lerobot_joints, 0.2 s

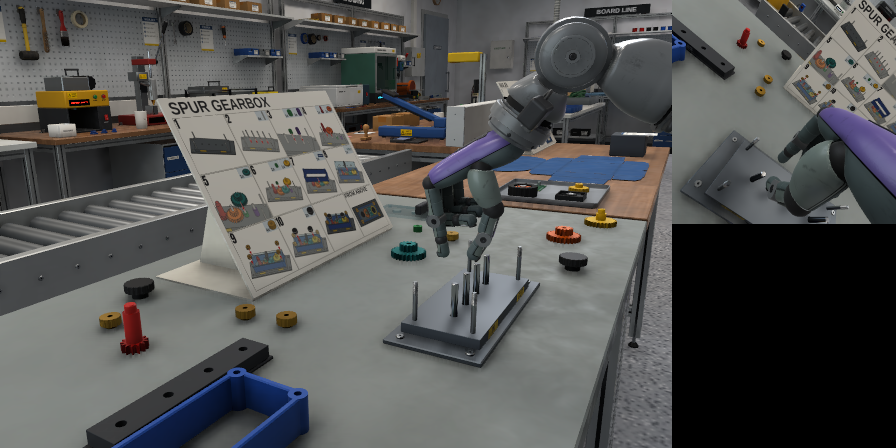R joints -34 111 57 -6 -77 13, 553 338 950, -6 0 -100, 93 36 -6, 6, tips 15 30 122, 15 65 123, 6 36 86, -8 31 78, -18 32 70. Torso joints 467. Base. Camera 161 812 1137, 77 -59 -25, -61 -79 -2
{"j1.pos": -34.0, "j2.pos": 110.7, "j3.pos": 57.1, "j4.pos": -6.1, "j5.pos": -77.4, "j6.pos": 12.8, "grip.pos": 6, "thumb_x.pos": 15.2, "thumb_y.pos": 30.1, "thumb_z.pos": 121.7, "index_x.pos": 15.3, "index_y.pos": 65.4, "index_z.pos": 122.6, "middle_x.pos": 6.2, "middle_y.pos": 36.5, "middle_z.pos": 86.3, "ring_x.pos": -8.2, "ring_y.pos": 31.0, "ring_z.pos": 77.9, "little_x.pos": -18.1, "little_y.pos": 32.3, "little_z.pos": 70.4, "t1.pos": 467.5, "forward.pos": 0.0, "left.pos": 0.0, "turn_left.pos": 0.0}

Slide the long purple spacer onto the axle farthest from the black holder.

{"j1.pos": -33.9, "j2.pos": 110.7, "j3.pos": 56.5, "j4.pos": -5.9, "j5.pos": -77.4, "j6.pos": 12.7, "grip.pos": 6, "thumb_x.pos": 15.4, "thumb_y.pos": 30.5, "thumb_z.pos": 122.5, "index_x.pos": 15.4, "index_y.pos": 64.7, "index_z.pos": 122.7, "middle_x.pos": 6.1, "middle_y.pos": 36.1, "middle_z.pos": 86.2, "ring_x.pos": -8.2, "ring_y.pos": 30.8, "ring_z.pos": 77.3, "little_x.pos": -17.8, "little_y.pos": 32.7, "little_z.pos": 71.1, "t1.pos": 467.4, "forward.pos": 7.0, "left.pos": -13.6, "turn_left.pos": 0.0}
